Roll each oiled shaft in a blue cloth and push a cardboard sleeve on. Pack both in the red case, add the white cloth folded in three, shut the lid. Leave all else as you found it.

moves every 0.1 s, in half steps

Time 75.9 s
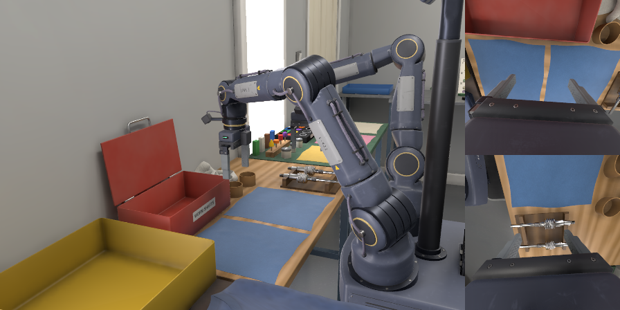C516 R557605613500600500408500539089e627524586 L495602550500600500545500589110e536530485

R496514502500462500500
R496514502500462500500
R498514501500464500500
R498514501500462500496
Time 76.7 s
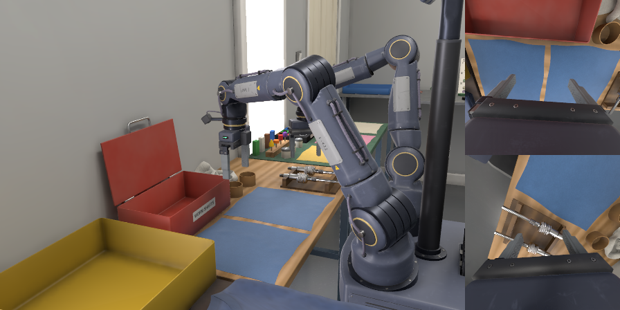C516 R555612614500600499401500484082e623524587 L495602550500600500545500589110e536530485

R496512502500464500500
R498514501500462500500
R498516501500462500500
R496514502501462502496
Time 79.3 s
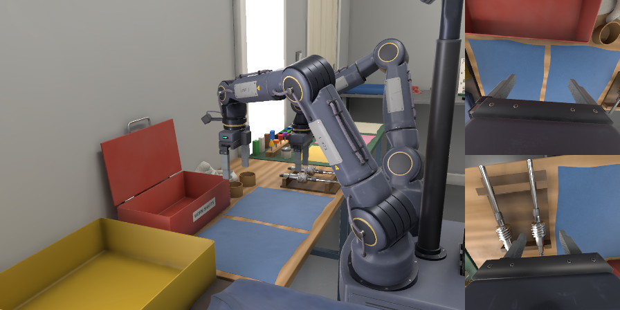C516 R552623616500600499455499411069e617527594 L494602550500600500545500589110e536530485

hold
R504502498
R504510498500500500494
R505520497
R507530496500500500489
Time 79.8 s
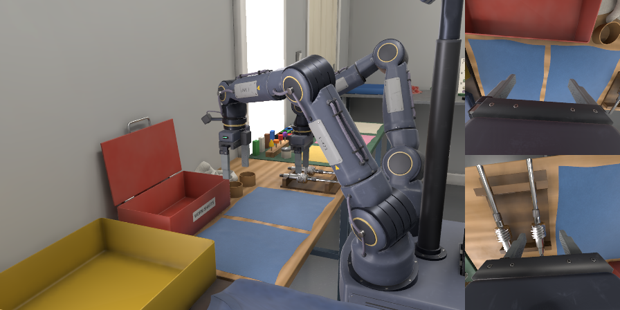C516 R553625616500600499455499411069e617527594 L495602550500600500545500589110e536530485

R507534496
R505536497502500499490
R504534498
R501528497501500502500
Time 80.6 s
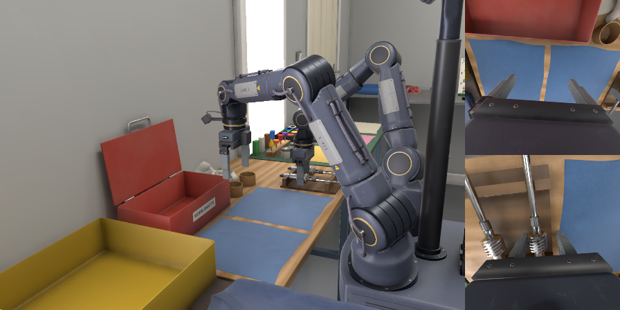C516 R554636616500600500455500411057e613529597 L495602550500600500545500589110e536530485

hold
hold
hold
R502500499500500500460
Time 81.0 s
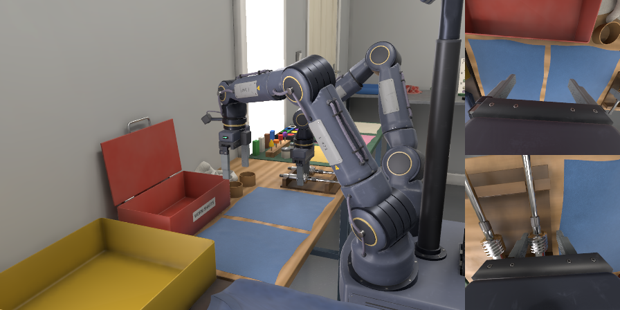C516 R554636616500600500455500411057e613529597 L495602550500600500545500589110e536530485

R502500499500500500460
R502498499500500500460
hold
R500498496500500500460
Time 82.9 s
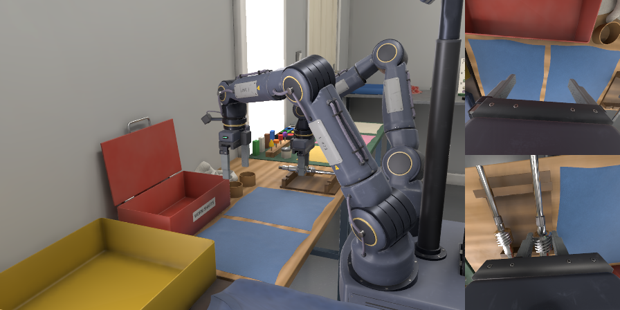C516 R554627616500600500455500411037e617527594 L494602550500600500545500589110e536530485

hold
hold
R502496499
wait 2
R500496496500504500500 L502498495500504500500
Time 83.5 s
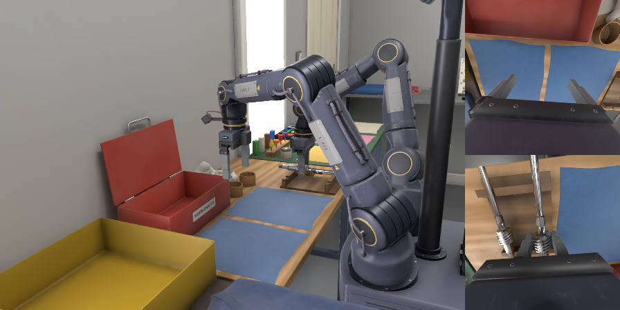C516 R554626616500600500455500411037e617527594 L495602550500600500546500589110e536530485

R497496490500508500500 L504500491500508500495
R494494485500514500500 L509502486500512500500
R492494480500520500500 L513502482500518500491
R489494474500526500500 L516504478500524500500
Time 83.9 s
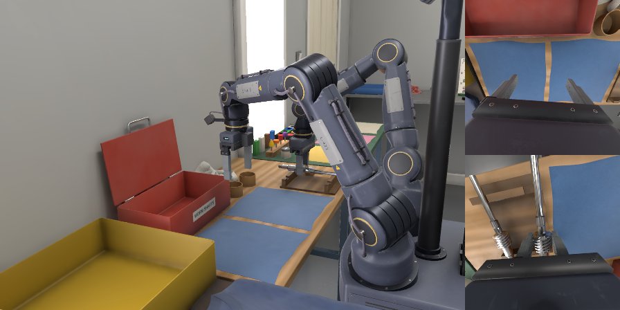C516 R552626613500600499445500417037e616527594 L496603548500600500555500584101e536529483

R487494471500530500500 L517504476500526500496
R487494471500530500500 L518504475500526500500
R488494472500530500500 L517504477500526500496
R488494472501530502500 L517504476500526500500
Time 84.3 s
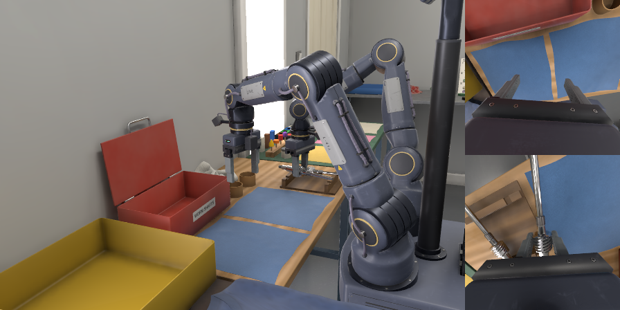C516 R549626607500600499428500431037e615527593 L500604543500600500570500572093e538528478

R487494471501530502500 L517504476500526500496
R489492470500530500500 L518504475500526500500
R490494472500530500500 L518504475500526500495
R488494472500532500500 L518504475500528500500
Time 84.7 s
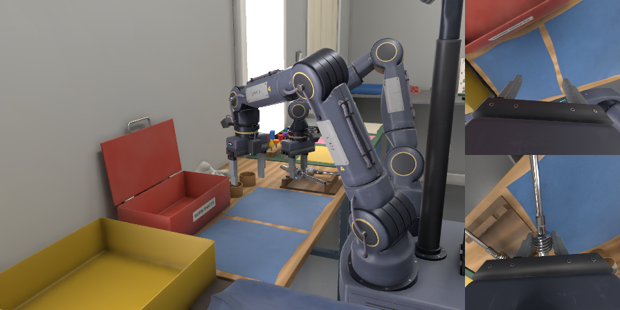C516 R547625601500600500414500449037e613526592 L503605538500600500582500557084e540526473

R488496472500532500500 L517504476500528500496
R488496472500530500500 L517506477500526500500
R489500474500528500500 L520506478500526500495
R491502475500530500500 L522506482500526500500
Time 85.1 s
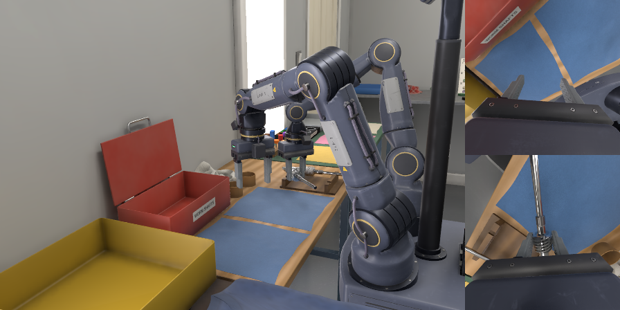C516 R544626596500600500405500469037e611526591 L507607534500600500592500540075e542525468

R491502475500532500500 L522506486500526500495
R491502473500532500500 L524508490500526500500
R489504474500532500500 L527510491500526500494
R490504476501532502500 L528510490500526500500
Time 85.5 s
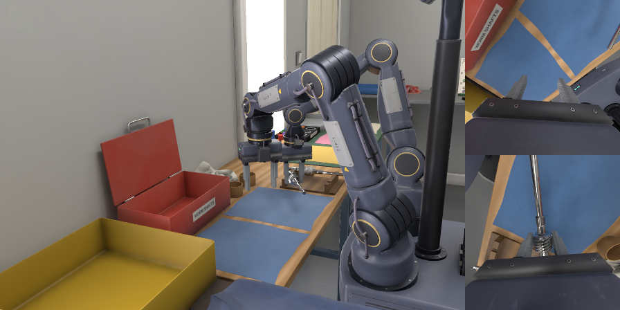C516 R542627591500600499400500492037e608526590 L512609532500600500598500521064e543525465

R490504476501530502500 L528508490500526500495
R491502475500530500500 L528508492502526499500
R491504475500532500500 L528510492502528499495
R491504475500532500500 L528510490500528500500
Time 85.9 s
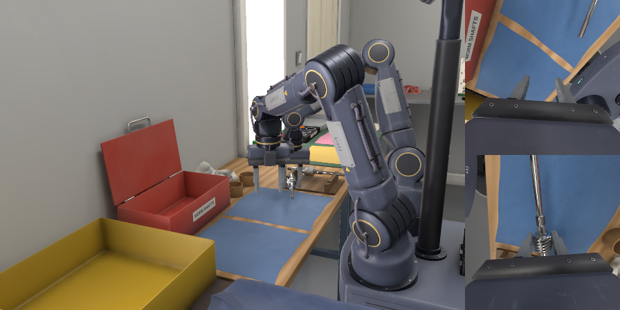C516 R540629586500600500401500515037e605526589 L517611531500600500600500502054e545524463

R492504477500530500500 L528510490500526500494
R491504475500530500500 L529510491500526500500
R491504475500530500500 L529510491500528500495
R493506479500526500500 L528508492500528500500
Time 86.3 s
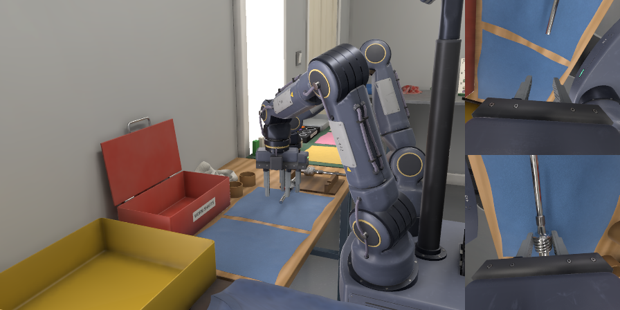C516 R538631581500600500407500536037e601526587 L523613529500600500598500482043e546524461

R493508483500520500500 L528508492500526500495
R496514488500514500500 L527510491500526500500
R499516494500508500500 L525510491500524500496
R501518497 L523508492500522500500
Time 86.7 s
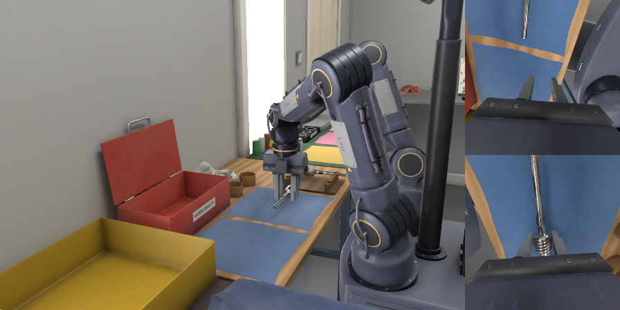C516 R537634579500600500410500544037e598527586 L528615528500600500593500464034e547524459

R501516497 L523506492500522500500
R502514499 L517504493500516500500
R502510499 L512502496500510500500
R502508499
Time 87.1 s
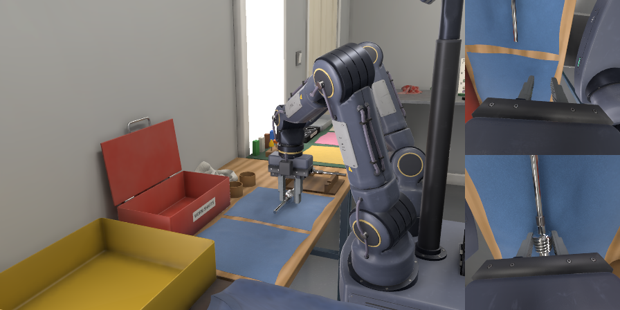C516 R537638579500600500410500544037e595528587 L531616527500600500589500455034e548524458

R502504499 L504500498500500500497
R502502499 L502500499500500500497
R502500499
hold
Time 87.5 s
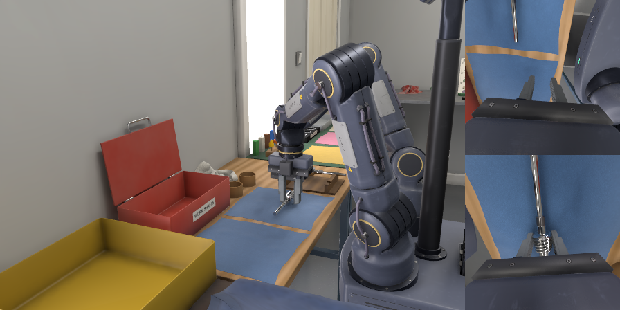C516 R537639579500600500410500544037e594528587 L531617527500600500589500455031e548524458

hold
hold
hold
hold
hold
hold
L504498498
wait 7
R502496499500502500504
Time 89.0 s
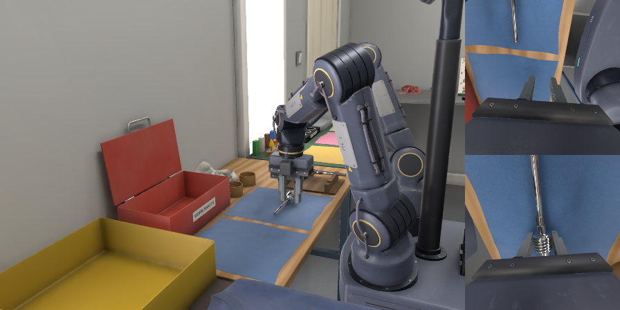C516 R537639579500600500410500544037e594528587 L531616527500600500589500455031e548524458

hold
R502498499500500500510
R502498499500500500509
hold
hold
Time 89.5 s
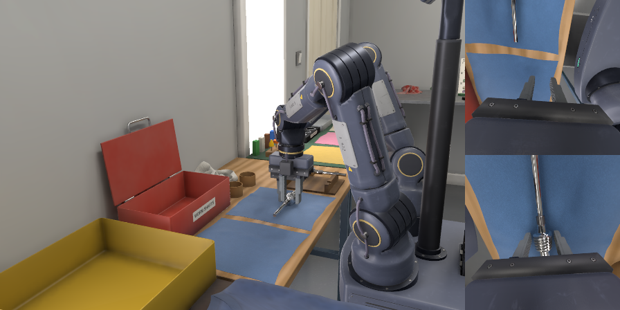C516 R537639579500600499411501545046e594528587 L531616527500600500589500455031e548523458

R502500499500500500504
hold
hold
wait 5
R500494500
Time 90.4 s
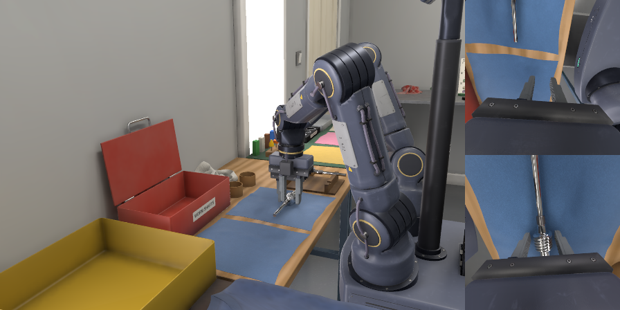C516 R537639579500600499411501545050e594528587 L531616527500600500589500455031e548524458

R500486500
R502476499
R502468499 L504500503
R504462500 L509504509
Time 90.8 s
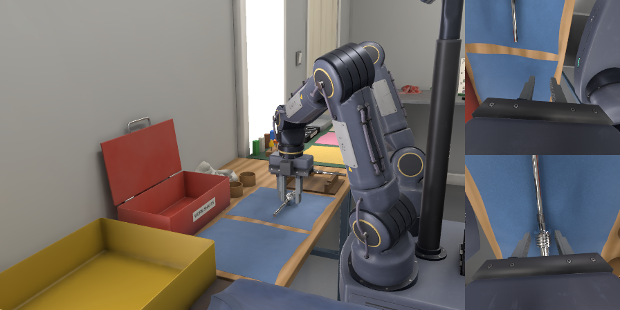C516 R537636579500600499411501545050e597527587 L531616527500600500589500455031e548524458

R509458500501500502496 L514508518
R521466501 L520514526
R535476502500500500491 L527518534
R552486504 L529520539
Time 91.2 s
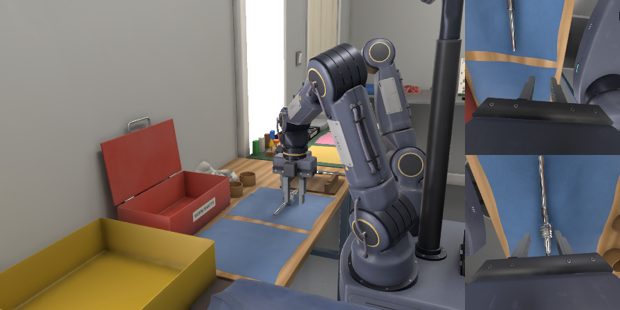C516 R540628580500600500411500545050e605525586 L535619532500600500589500455031e545524464

R565494507500500500486 L531522542
R566502506 L530522541
R563508503500502500489 L530522541
R555518501 L526524536
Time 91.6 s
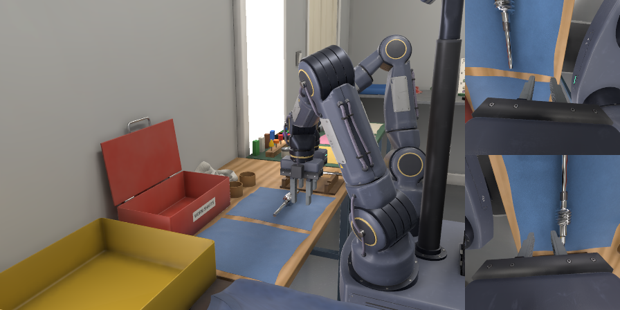C516 R553628581499600500411500545033e617524586 L541624541500600500589500455031e542525474

R549526499 L525530530
R538532498 L518534522
R529530499 L513534516
R521524498 L507534510
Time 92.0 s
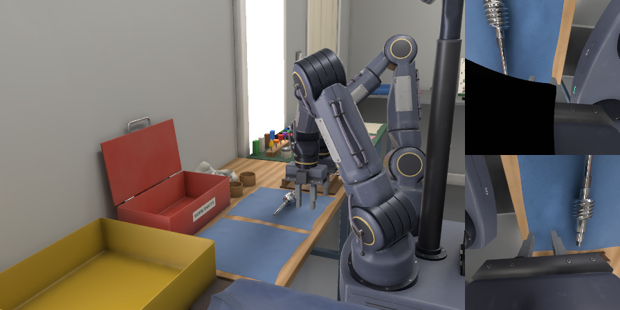C516 R562635581499600500411500546033e620524586 L545631547500600500589500455031e541527483

R514514497500500500497 L507532505
R505506497 L506524503
L505516502
L503506501
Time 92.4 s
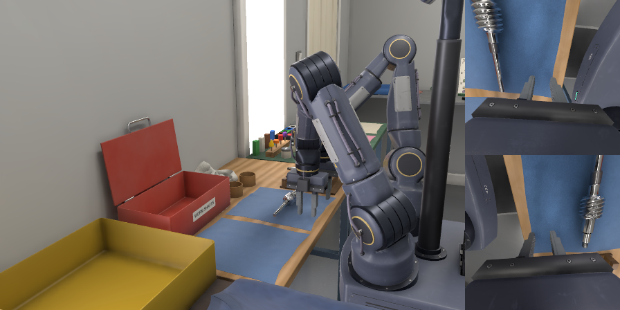C516 R563637581500600499411500546030e619524586 L546637548500600500589500455031e540529487

R502498499
hold
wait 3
R501500497 L501502497
R501504497 L501504497
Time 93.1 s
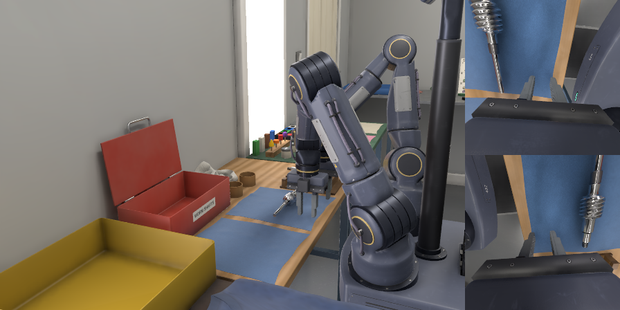C516 R563637581500600499411500546030e619524586 L546637548500600500589500455031e540529488

R501508497 L501508497
R502510499 L504510498
R504512498 L504512498
R504512498 L504512498
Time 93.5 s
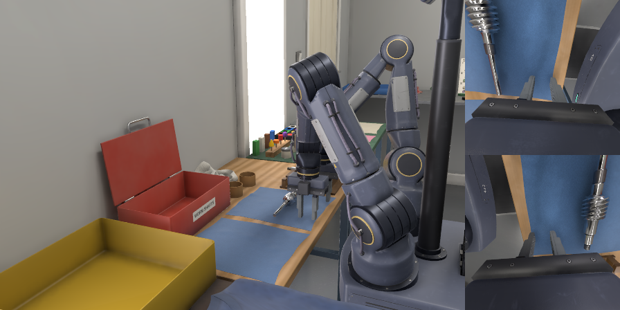C516 R564639581500600499411500546030e617524586 L546639548500600500589500455031e539529489

R502510499 L501510497
R502508499 L501508497
R501506497 L501506497
R501504497 L502506499
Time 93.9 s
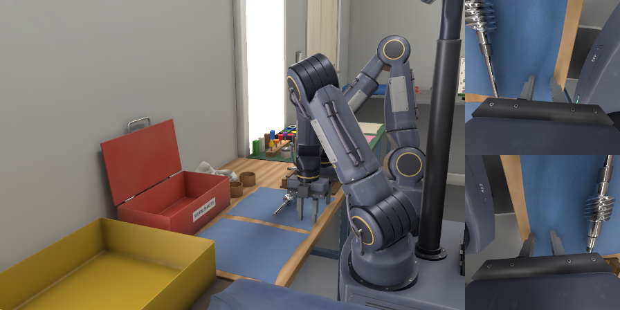C516 R564641581500600499411500546030e615524587 L546641548500600500589500455031e539530490

R501502497
R502504499
hold
R501504497500500500500
hold
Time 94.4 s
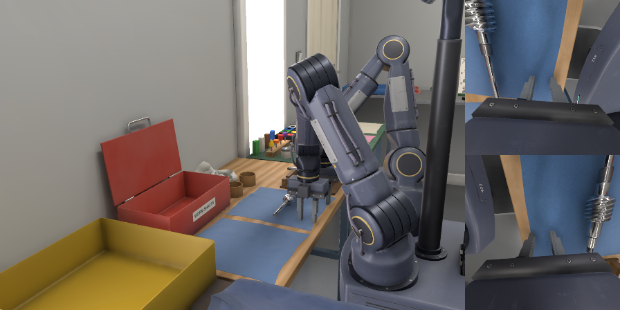C516 R564641581500600500411500546030e615524587 L546641548500600500589500455031e539530490

hold
R502502499500500500495 L502504499500500500494
R502502499500500500490 L502502499500500500490
R499500498500500500490 L500502500
R497500499500500500490 L498502501500500500490
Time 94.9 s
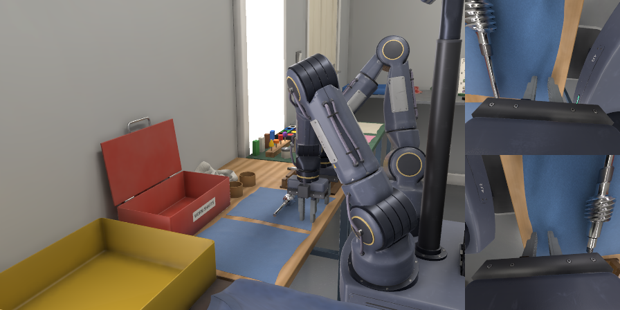C516 R563641581501600500411501546021e615524587 L546641548500600500589500455016e539530490

R496502502501500502495 L496502500500500500495
R496502502501500502490 L496502500500500500497
R496500502500500500490 L496502500
R495500503 L496502502501500502492
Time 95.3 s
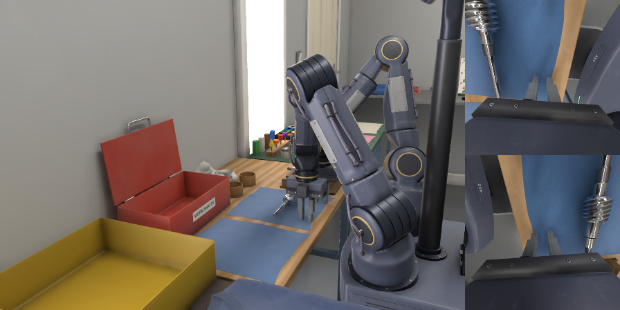C516 R563641581500600499411501546015e614524587 L545641548500600500589500455010e538530491

R494502501 L495502503501500502492
R496502500501500502494 L494502501500500500497
R496502502501500502494 L496502500
R495502503500500500494 L496502502
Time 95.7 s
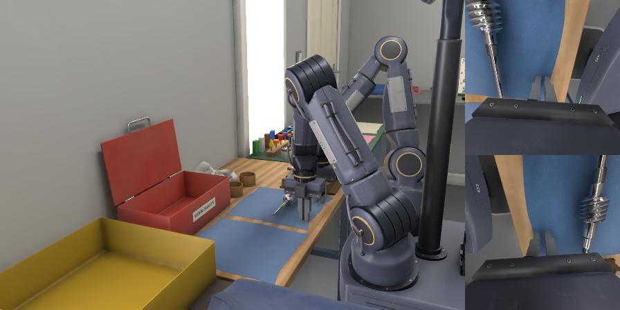C516 R562641582500600500411500546011e614524587 L544641549500600500589500455007e538531491

R495502503 L496502502
R496500502 L496502500
R498502501 L497502499
R497502499
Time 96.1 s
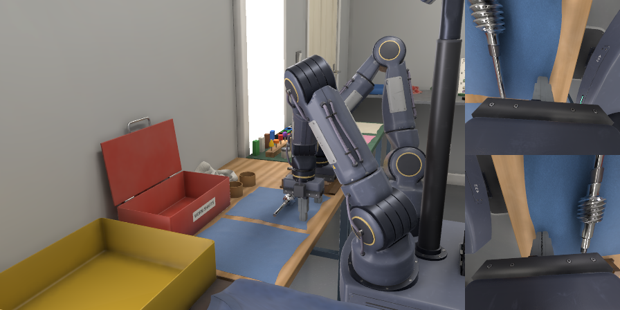C516 R561641582501600499411501546001e613524587 L544641549500600500589500455000e537531491

hold
hold
hold
hold
